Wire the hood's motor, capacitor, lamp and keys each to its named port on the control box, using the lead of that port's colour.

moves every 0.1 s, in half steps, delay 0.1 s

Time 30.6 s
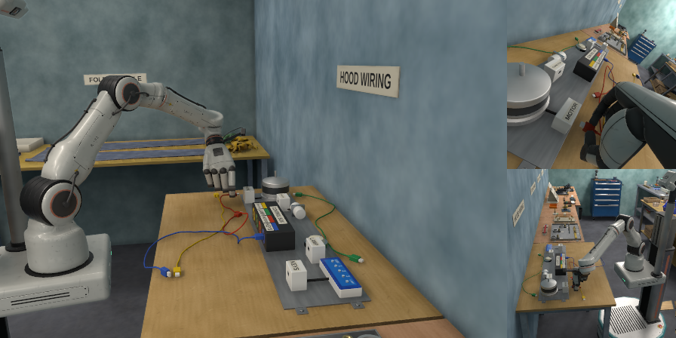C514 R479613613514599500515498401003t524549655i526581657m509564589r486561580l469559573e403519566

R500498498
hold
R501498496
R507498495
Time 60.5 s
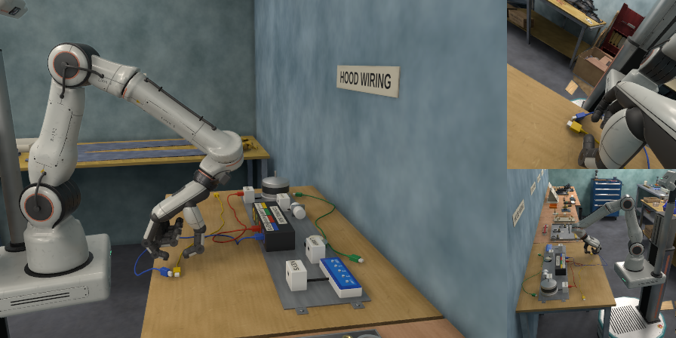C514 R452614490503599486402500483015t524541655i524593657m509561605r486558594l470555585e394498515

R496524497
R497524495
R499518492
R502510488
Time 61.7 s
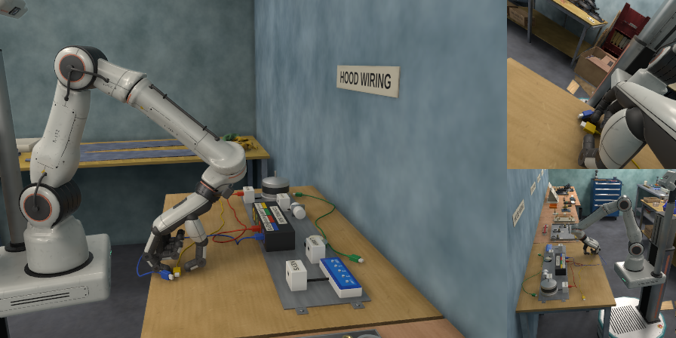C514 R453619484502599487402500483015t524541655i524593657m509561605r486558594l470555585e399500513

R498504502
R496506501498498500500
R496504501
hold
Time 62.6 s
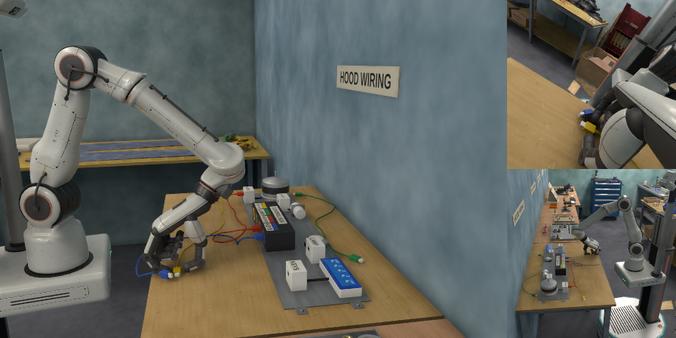C514 R453620484502599486402500482012t525543655i525591657m509561605r486558594l470555585e399500513

Rt500503500i501495500
Ri500495500
Rt500502500i500495500
Rt499503500i500495500
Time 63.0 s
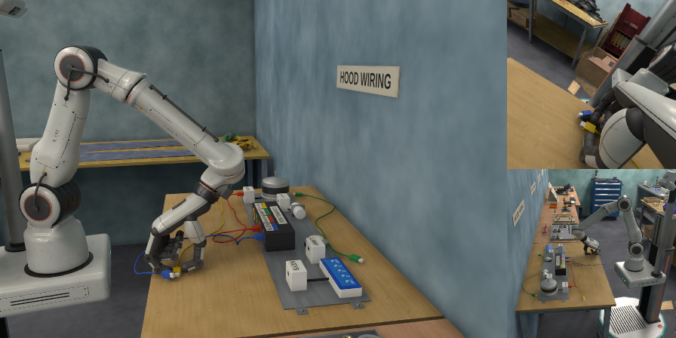C514 R453620484502599486402500482006t525546655i525585657m509561605r486558594l470555585e399500513

Rt500503500i501495500
Rt500499500i500499499
Rt500502499i500497498m500500499r500500499l500500499
Rt500504499i500495498m500500495r500500496l500500496
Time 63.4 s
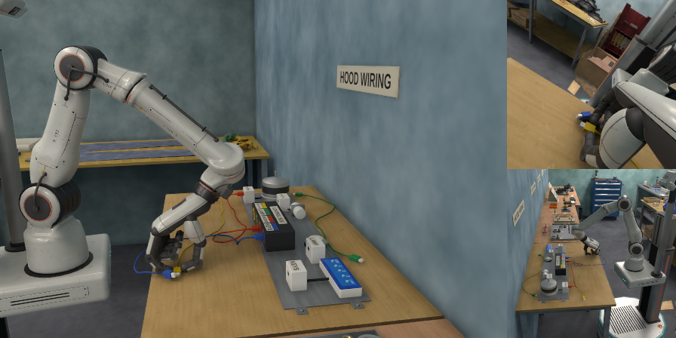C514 R453620484502599486402500482004t524547654i526583657m509561605r486558594l470555584e399500513

Rl501500496
Rm500500495r500500496l501501496
Rm500500496r499500496l501501496
Rm500500496r499500496
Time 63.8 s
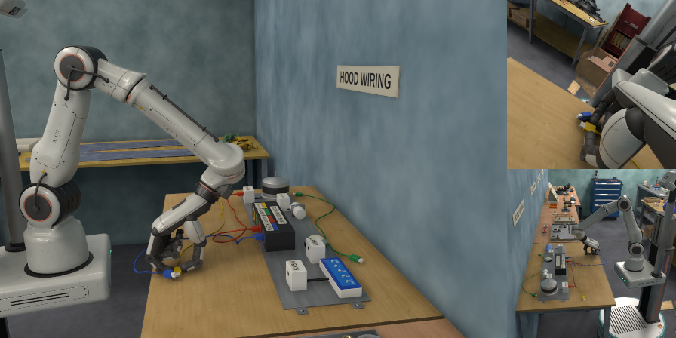C514 R453620484502599486402500482003t524548655i525582657m509562598r486557588l470556579e399500513

R500498500t501506498i501494497m500500496r500501496l500501497
R500486502t501511495i502489494m500501497r500501497
R501472506500496498500t502518492i503483491m500501497r500501497l500501498
R505462521501486496500t502518491i503482490m500501497r499501497l500501498
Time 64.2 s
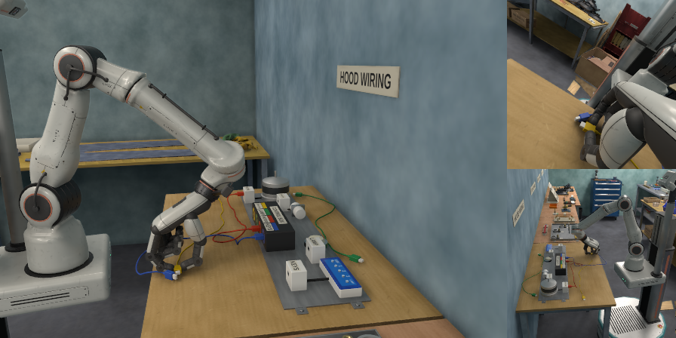C514 R453617485503599486402500481002t524549654i526582657m509563594r486558584l470558576e396499513

R510456536499478494500i504482490m500501497l500501498
R516454551499472492500m500501497r500502497l500501498
R518454560502466490500
R520460562502464490500r500502498
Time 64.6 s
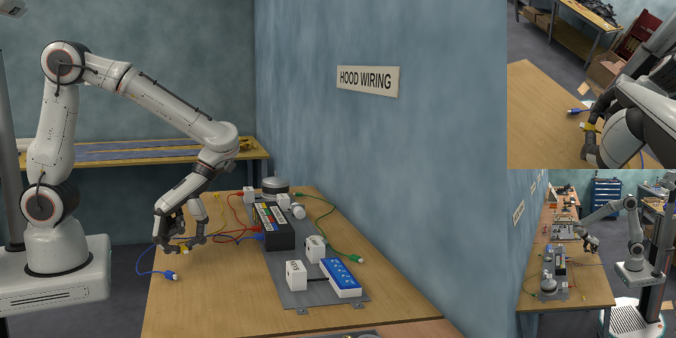C514 R457607496512599488409506460002t524549654i531581657m509564590r486560580l469559573e386496517

R520466562501464492500
R523474567501464496500
R525480571500464498500
R526490575500464500500t503518492m500500499
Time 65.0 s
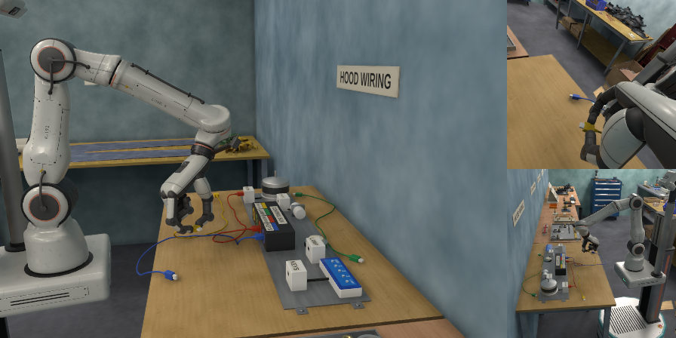C514 R462601511518598492423509436002t524549654i531581657m509564590r486561580l469559573e381495520

R526494575500464500500
R527496578500462502500
R527498580500462502500
R530500586500462502500
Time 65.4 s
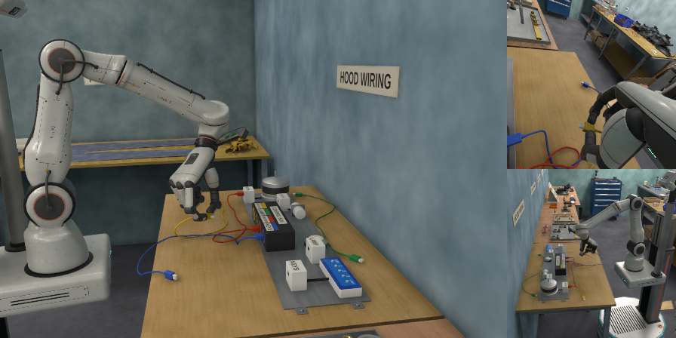C514 R468600529518598496445507417002t524549654i531581657m509564589r486561580l469559573e384496524

R532500589500464502500t504518491i498482489
R533500591500464502500
R533500595500464500500
R535500595500464500500i504483490
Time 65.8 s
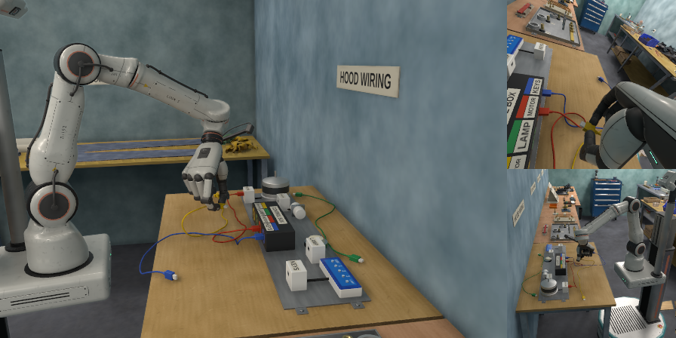C514 R476600549517599498469504405003t526549654i526582657m509564589r486561580l469559573e390499531

R534500597500464500500
R534502597500466500500
R535506595500468498500
R537516595498470500500t503518492i499482490
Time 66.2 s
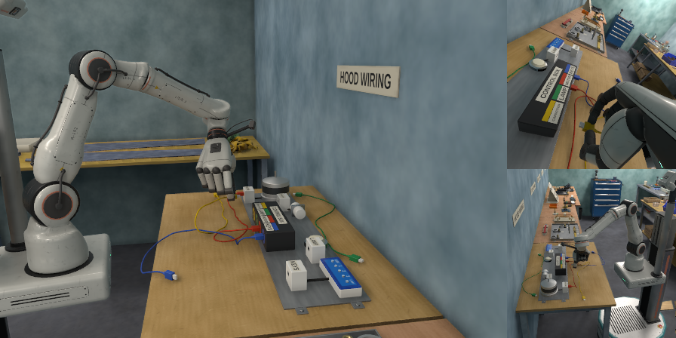C514 R483601571516599500495501400002t525549654i530581657m509564589r486561580l469559573e397503542

R540526588496472501500
R558536567498480502500
R576540541500488500500
R580534520
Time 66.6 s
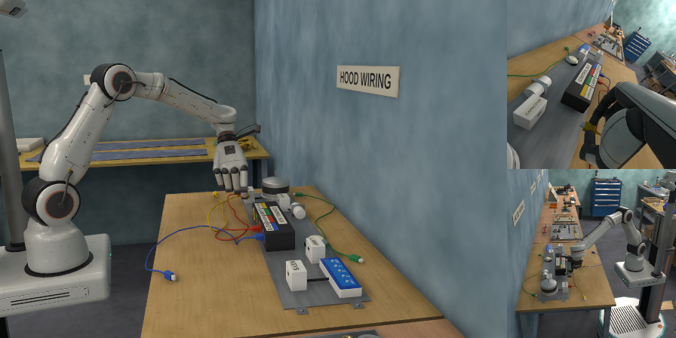C514 R495608587514599498510497401003t526549655i526582657m509564589r486561580l469559573e407513554

R576524509
R560514502
R540508501
R521504497
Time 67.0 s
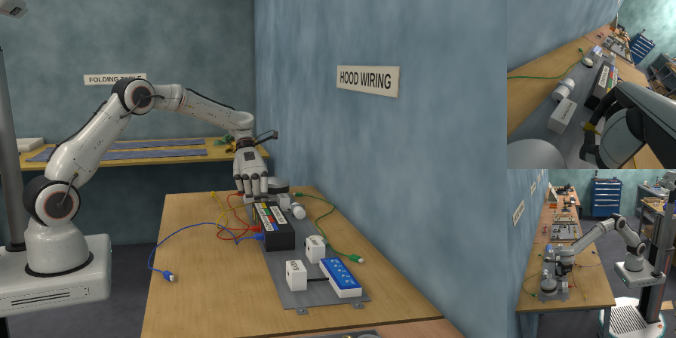C514 R508613590514599499511498401003t526549655i526582657m509564589r486561580l469559573e416522558

hold
hold
hold
hold
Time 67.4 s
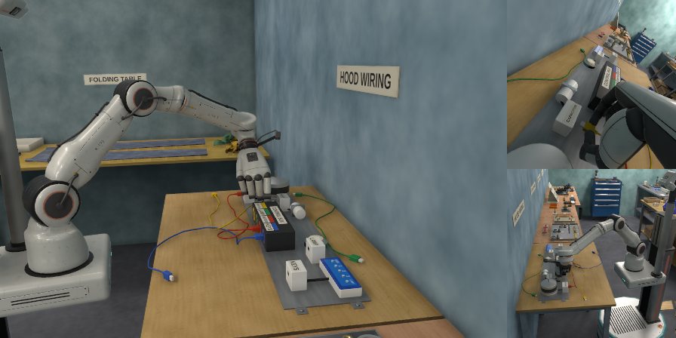C514 R509613589514599500511498401003t526549655i526582657m509564589r486561580l469559573e416522558

hold
R499496496
hold
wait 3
R507498497500492502500
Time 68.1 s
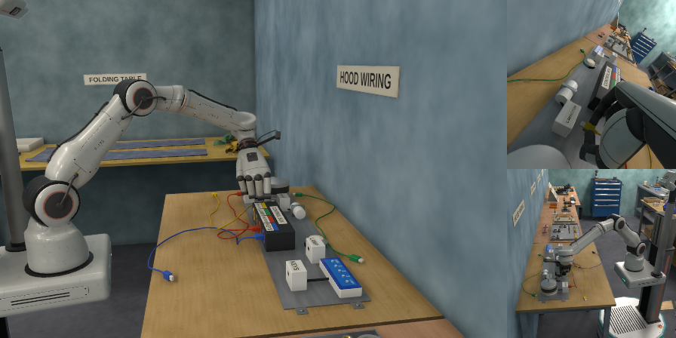C514 R509613589515599500511498401003t526549655i526582657m509564589r486561580l469559573e416521558

R513498496500486502500
R512498498
R508496499
R506498499
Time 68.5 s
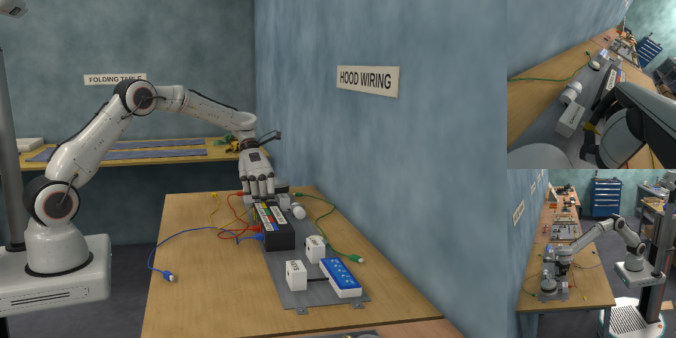C514 R512613589514599500517498401003t526549655i526582657m509564589r486561580l469559573e417522557

R505498497
R504498499500502500500
R506498499500506500500
R506500499500508500500
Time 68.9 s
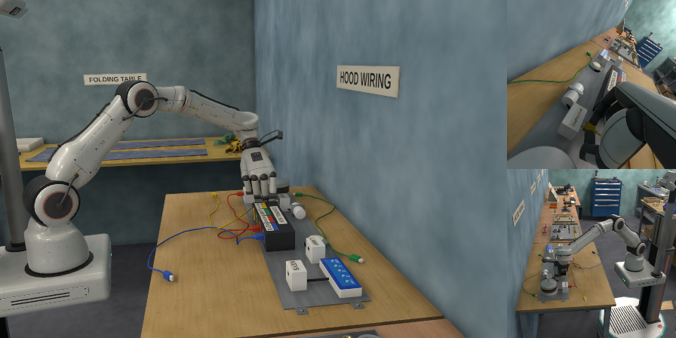C514 R513613589514599500516498401003t526549655i526582657m509564589r486561580l469559573e418523558

R508498499502508498500
hold
R505498497500502500500
R502498498
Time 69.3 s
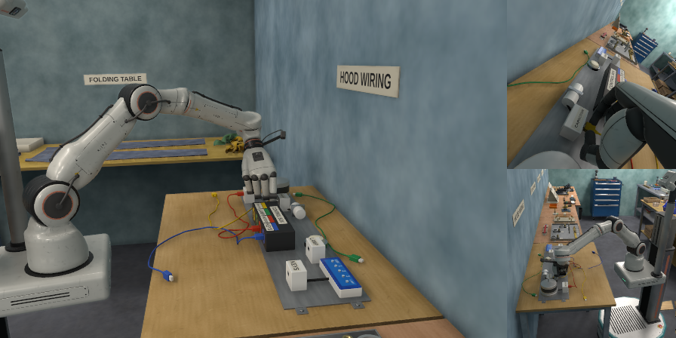C514 R514613590514599500511499401003t525549655i526582657m509564589r486561580l469559573e419525559

hold
hold
hold
hold
R505498497500502500500
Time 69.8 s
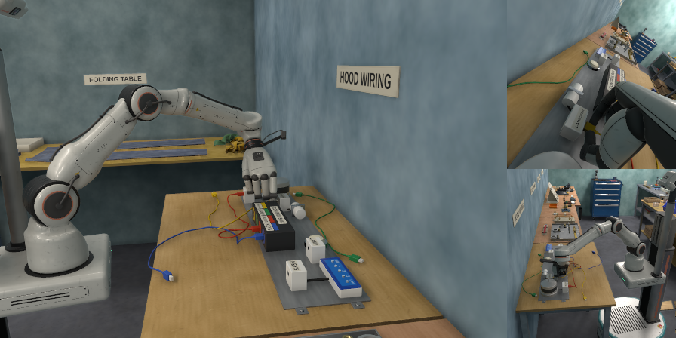C514 R514613590514599500511498401003t525549654i526582657m509564589r486561580l469559573e419525559

R509498495500504500500
R513498496500504500500
R516498499
R518498499
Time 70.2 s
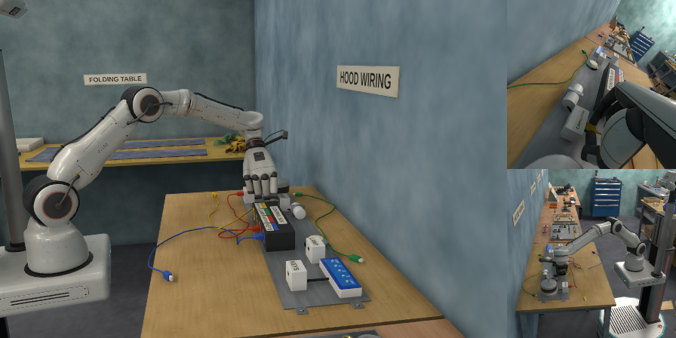C514 R515613590514599500508498400002t523549654i526582657m509564589r486561580l469559573e421527560

R516498499
Rt504518491
R512500498
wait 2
R507498497500496500500
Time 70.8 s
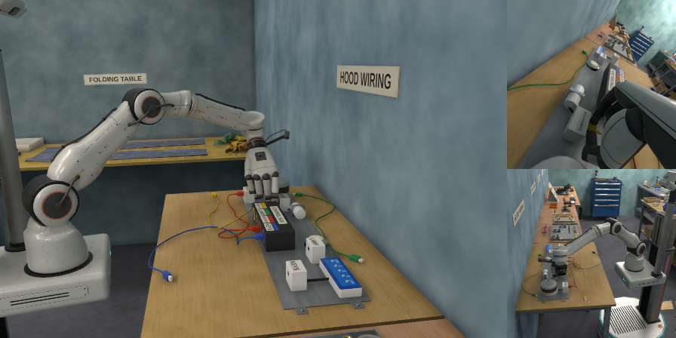C514 R516613590514599500508498400002t522549654i525582657m509564589r486561580l469559573e421528560

R501498496500492500500
R499498496500492502500
R497498495500494502500
hold
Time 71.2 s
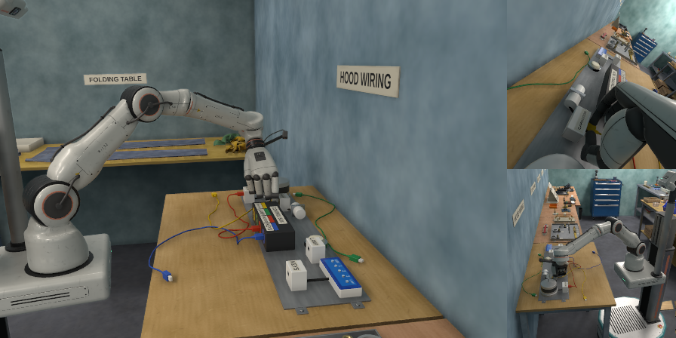C514 R515613590514599500512498401003t524549654i526582657m509564589r486561580l469559573e420525559

hold
Rt502514494i503486493
Rt501505498i501495498
R500498498t500499500i499500500
Ri499501500
Rt500498500i500502500
Rt500498500i500502500
Rt500496500i500504500
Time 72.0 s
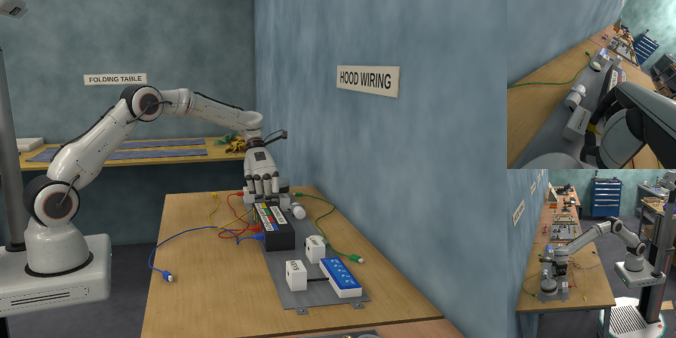C514 R515613590514599500513498401007t524546654i525585658m509564589r486561580l469559573e420526559

hold
Rt500499500i499503499m500499506r500499502l500499502
Rt500501500m500499508r500497509l501497508
Ri500500499m500499508r500499507l500499506
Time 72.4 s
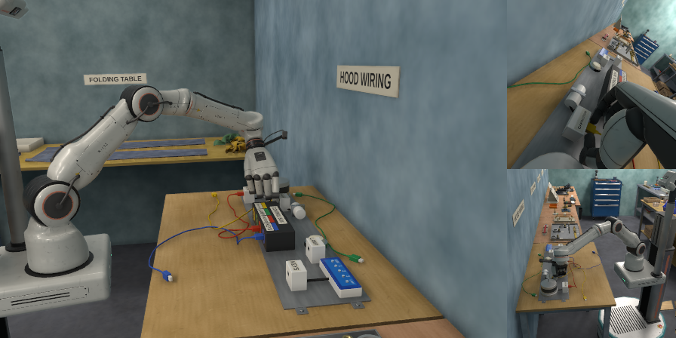C514 R515613590514599500513498401010t524544654i525588657m509563594r486559583l469557576e420526559

Rm500500509r500499503l500499503
Rm500500503r500500503l501500502
Rm500500503l501500502
Rm500500503r500500503l501500502
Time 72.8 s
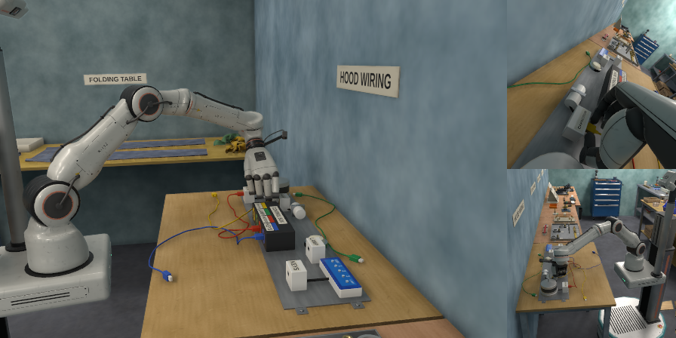C514 R515613590514599500513498401009t524545654i525588656m509562601r486558589l469557581e420526559

R498496498t500497500i499503500r500500503l500500502
R494488499t500496500i499504500m500500503l500500502
R490478500r500499502l500500502
R488470498r500499502
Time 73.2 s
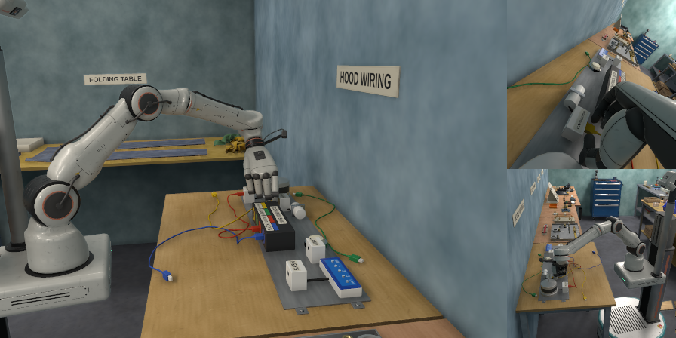C514 R514610590514599500513498401014t524541654i524592657m509562605r486558592l469556583e419524559

R487466492l501499501
R478462472500504500500l501499501
R470458452502508500500
R459466430500510500500
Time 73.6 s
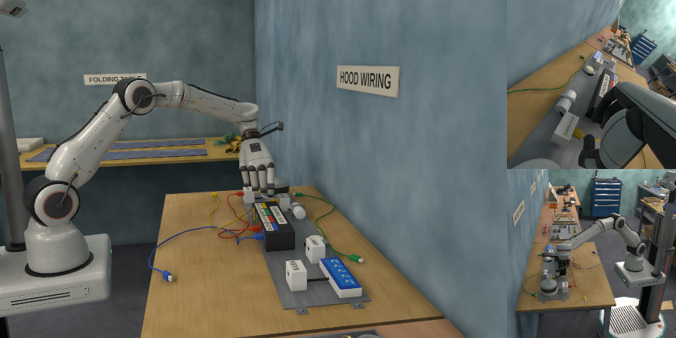C514 R510603585514599500510499400015t524541654i524592657m509562605r486557594l470555585e414518554

R451478415498512502500
R447490408497514504500
R447494406497516506500
R445496406497516506500
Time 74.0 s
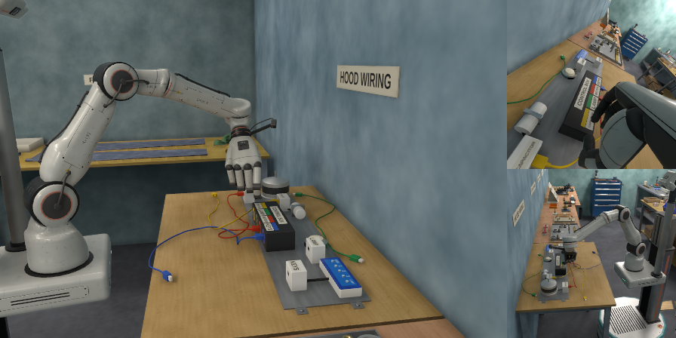C514 R499600566513599499500499400015t524541654i524592657m509562605r486557594l470555585e405507543

R445498406497518504500
R445498406497518504500
R445498406497520504500
R445498406498520502500
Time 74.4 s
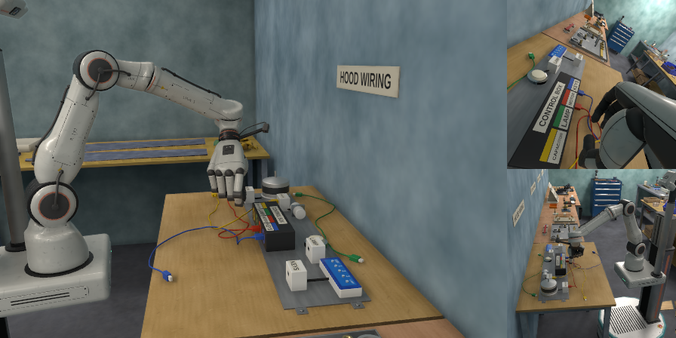C514 R487600545511599497487498401015t524541654i524592657m509562605r486557594l470555585e396501533

R447500408498522500500
R445500406498524500500
R447498408500524500500
R447498408500526500500
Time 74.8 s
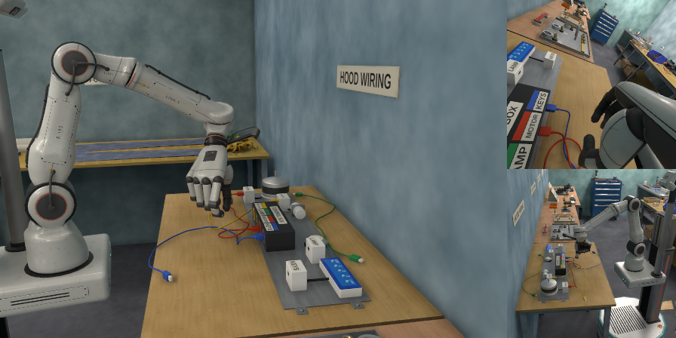C514 R475600525512599496471500404015t524541654i524592657m509562605r486557594l470555585e385496524

R447498408498528498500
R445500408499528496500
R445500408501530496500
R447502406499534496500
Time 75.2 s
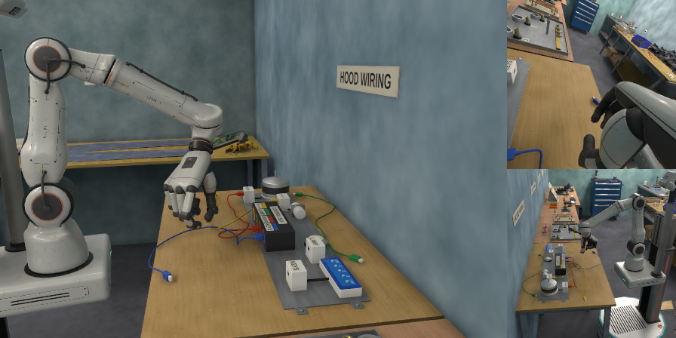C514 R463600505514599495452503413015t524541654i524592657m509562605r486557594l470555585e375495518

R447506406498536498500
R448516410498536500500
R451526415497536504500
R459540430497530506500
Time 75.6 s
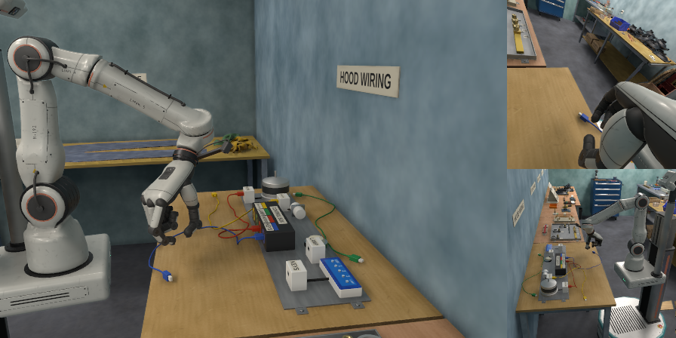C514 R452603485514599492430504428015t524541654i524592657m509562605r486557594l470555585e371494516

R470550448497524508500
R485544471497514506500
R494536487497506504500
R496518497
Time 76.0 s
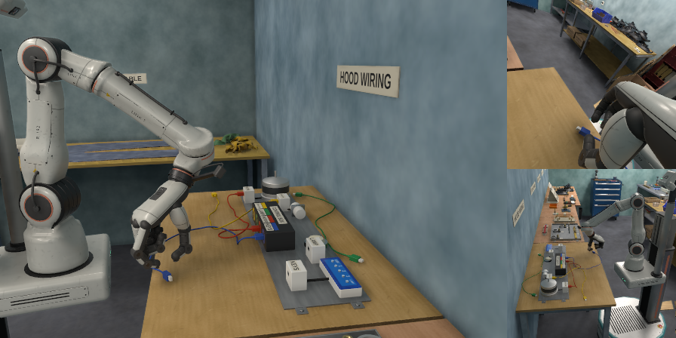C514 R448613477509599490422500437015t524541654i524592657m509562605r486557594l470555585e378495515

hold
hold
R500500498
R498502498
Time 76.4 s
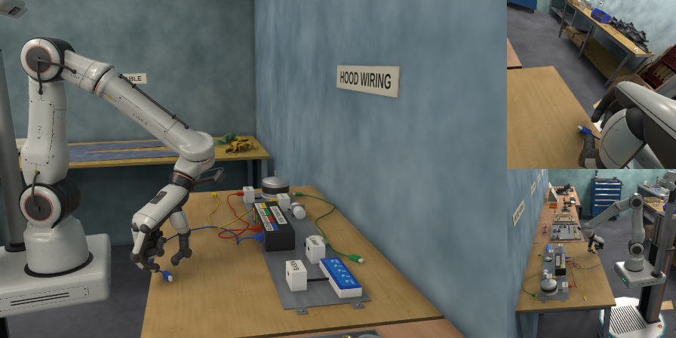C514 R448613477509599489422500437015t524541654i524592657m509562605r486557594l470555585e379495515

R494508489
R489514482
R490518486
R495518495
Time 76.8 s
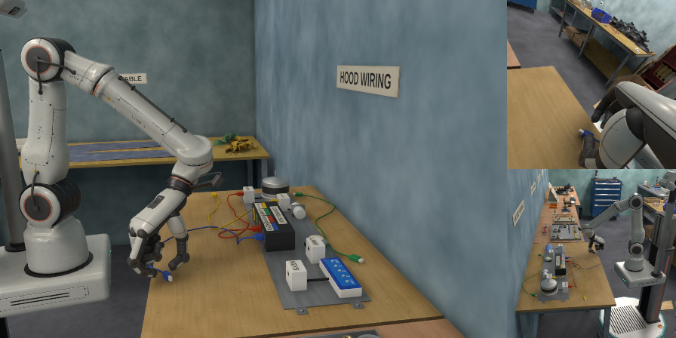C514 R446616475509599489422500437015t524541654i524592657m509562605r486557594l470555585e379495515

R493508495
R488496490
R484492487
R486492489
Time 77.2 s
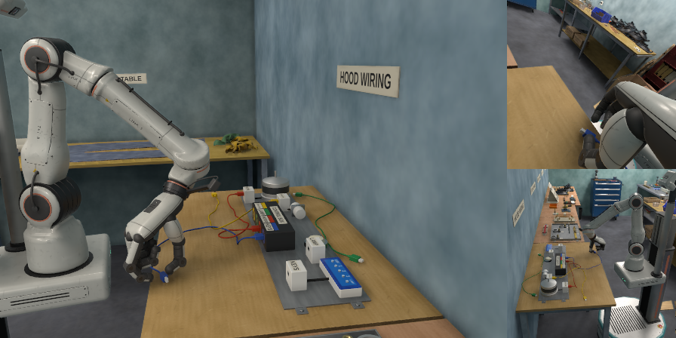C514 R444617473509599489422500437015t524541654i524592657m509562605r486557594l470555585e378495515

R488496490
R489498490
R489504492
R491506494
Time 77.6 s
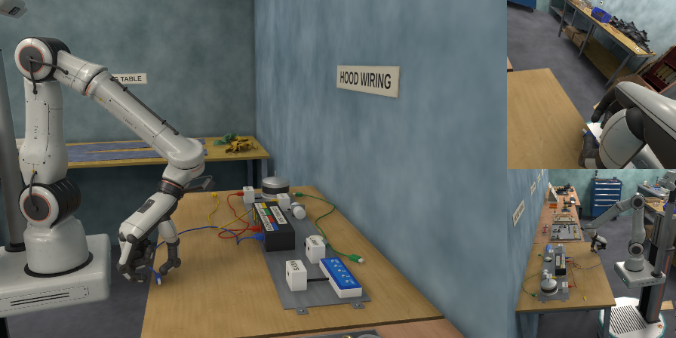C514 R441617471509599489422500437015t524541654i524592657m509562605r486557594l470555585e375495515

R495506495
R496504497
R496498497
R500490502
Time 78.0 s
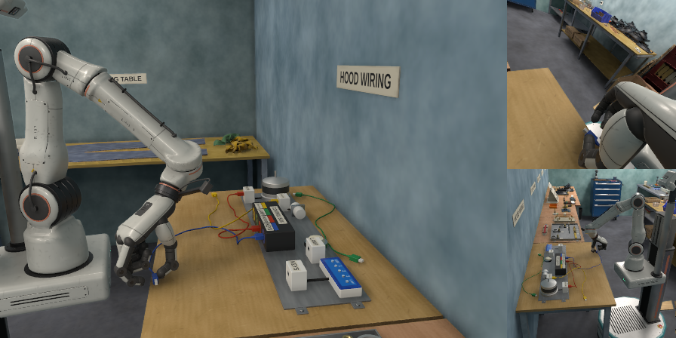C514 R440617470509599489422500437015t524541654i524592657m509562605r486557594l470555585e375495515

R511486516
R520486528
R513492518
R505498507
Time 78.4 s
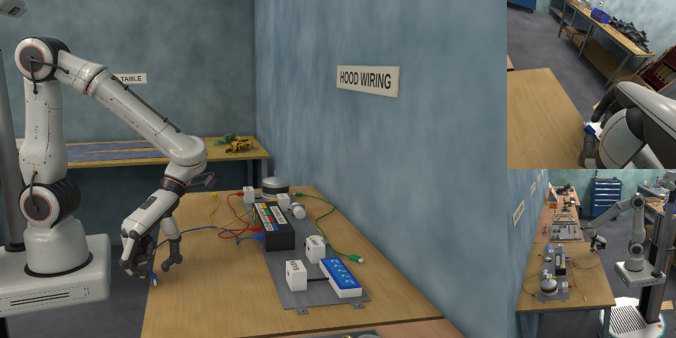C514 R443615474509599489422500437015t524541654i524592657m509562605r486557594l470555585e376495515

hold
hold
hold
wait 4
R498502500500508500500
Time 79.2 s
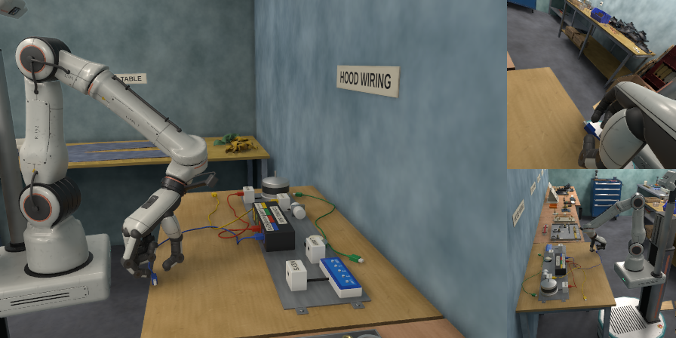C514 R443615474509599489422500437015t524541654i524592657m509562605r486557594l470555585e376495515

R496502499500518500500
R494502499500520500500
R494502499500518500500
R498510500502512500500
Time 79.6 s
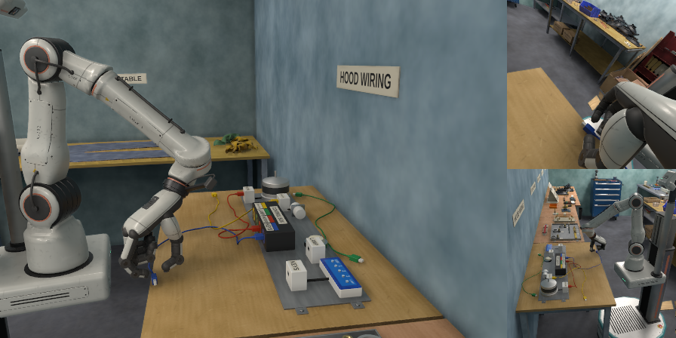C514 R442616474507599488414500448015t524541654i524592657m509562605r486557594l470555585e379495515

R502518500
R506518503500500500500
R511510506
R517504509
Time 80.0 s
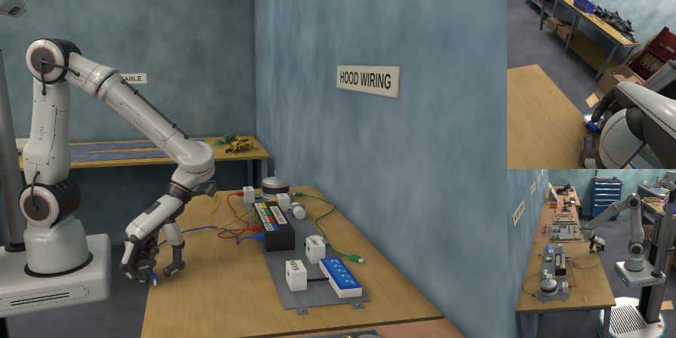C514 R444619475507599488414500450015t524541654i524592657m509562605r486557594l470555585e383496514

R520500512
R522500512
R523500510
R519498507
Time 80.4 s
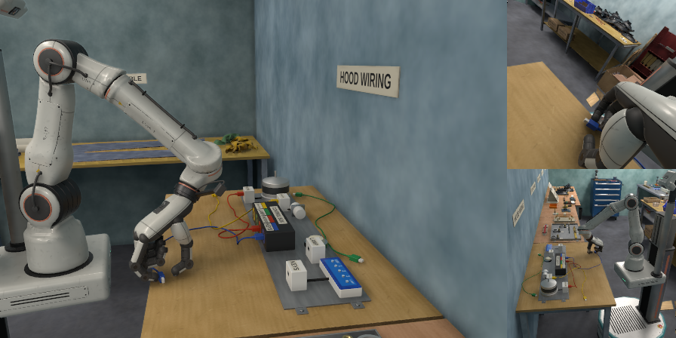C514 R449619477507599488414500450015t524541654i524592657m509562605r486557594l470555585e388497514

R513498506
R506498503
hold
hold
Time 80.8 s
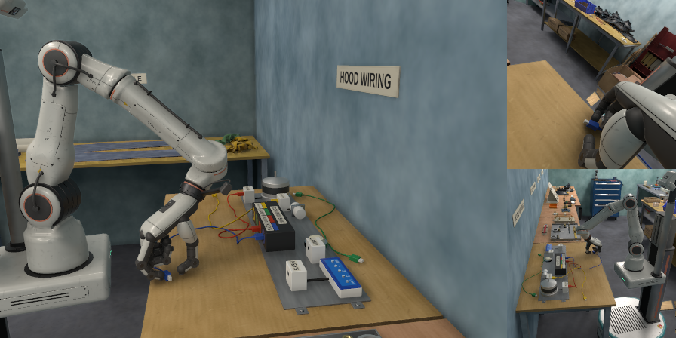C514 R451619478507599488414500450015t524541654i524592657m509562605r486557594l470555585e389497514

hold
R500498502500488500500
R501494506500478500500
R503492507500482500500
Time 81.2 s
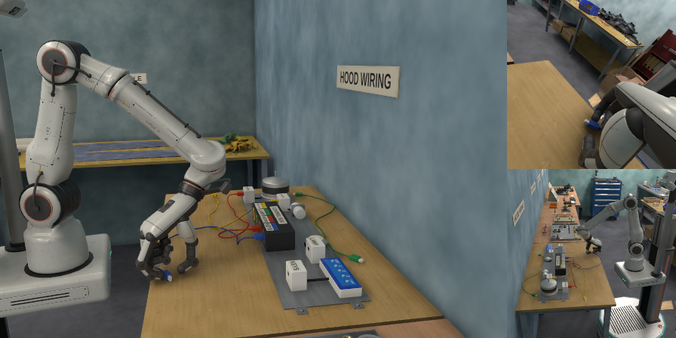C514 R451618478508599489418500443015t524541654i524592657m509562605r486557594l470555585e387496515

R503492507
R507492505
R511492506
R511494508
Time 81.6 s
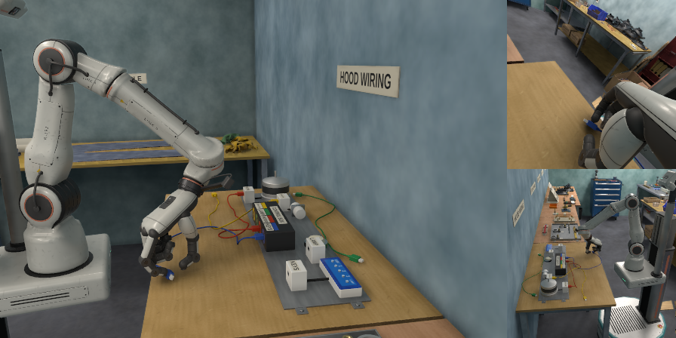C514 R452617480508599489420500440015t524541654i524592657m509562605r486557594l470555585e386496515

R511496508
R513498508
R513500508
R511502508
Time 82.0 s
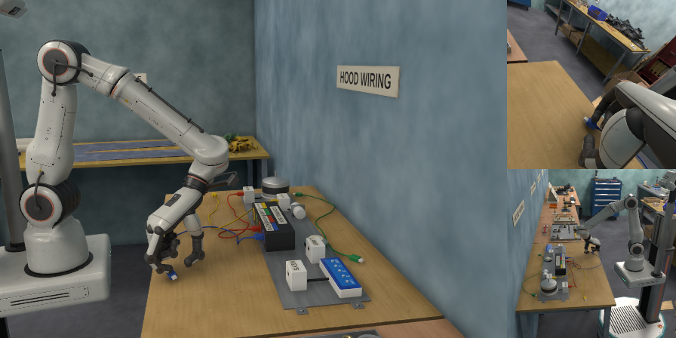C514 R455616482508599489420500440015t524541654i524592657m509562605r486557594l470555585e389497516

R507504507
R505504505
R504502503
R502498500
